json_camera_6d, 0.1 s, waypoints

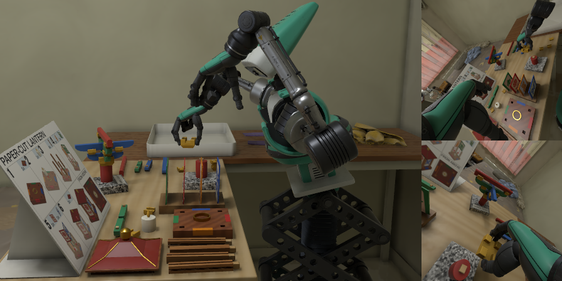R -78 3 1602, -1 98 22, -100 -3 7, 43, tips 15 16 125, 24 74 125, 6 74 125, -10 43 56, -22 42 51. L 21 -94 1169, 0 97 22, 83 12 -54, 96, tips 15 12 123, 21 -106 124, 4 -106 125, -13 -107 122, -28 -104 102. Base. Camera 498, 0 -98 -22
{"right": {"position": [-0.078, 0.003, 1.602], "rotation": [-0.080, 0.219, -0.972, -0.997, -0.031, 0.075], "gripper": 0.043, "thumb": [0.015, 0.016, 0.125], "index": [0.024, 0.074, 0.125], "middle": [0.006, 0.074, 0.125], "ring": [-0.010, 0.043, 0.056], "little": [-0.022, 0.042, 0.051]}, "left": {"position": [0.021, -0.094, 1.169], "rotation": [0.557, -0.188, 0.809, 0.830, 0.121, -0.544], "gripper": 0.096, "thumb": [0.015, 0.012, 0.123], "index": [0.021, -0.106, 0.124], "middle": [0.004, -0.106, 0.125], "ring": [-0.013, -0.107, 0.122], "little": [-0.028, -0.104, 0.102]}, "base": [0.000, 0.000, 0.000]}

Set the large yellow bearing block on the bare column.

{"right": {"position": [-0.043, 0.017, 1.582], "rotation": [-0.050, 0.222, -0.974, -0.999, -0.016, 0.047], "gripper": 0.029, "thumb": [0.016, 0.031, 0.123], "index": [0.023, 0.066, 0.124], "middle": [0.006, 0.066, 0.123], "ring": [-0.010, 0.042, 0.056], "little": [-0.021, 0.041, 0.051]}, "left": {"position": [0.021, -0.094, 1.169], "rotation": [0.552, -0.185, 0.813, 0.834, 0.123, -0.538], "gripper": 0.096, "thumb": [0.015, 0.012, 0.123], "index": [0.021, -0.106, 0.124], "middle": [0.004, -0.106, 0.125], "ring": [-0.013, -0.107, 0.122], "little": [-0.028, -0.104, 0.102]}, "base": [0.000, 0.000, 0.000]}
